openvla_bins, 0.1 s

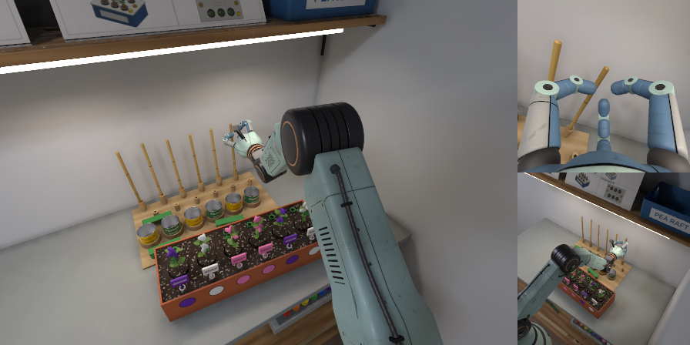R -82 -145 904, -46 -52 72, 89 -29 36, 24, tips 0 -20 133, 17 10 132, -17 10 133. Base. Camera 1574, 0 -77 -63

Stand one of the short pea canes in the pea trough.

125 125 132 128 128 128 43 128 128 128 128 128 128 128 128 128 128 128 128
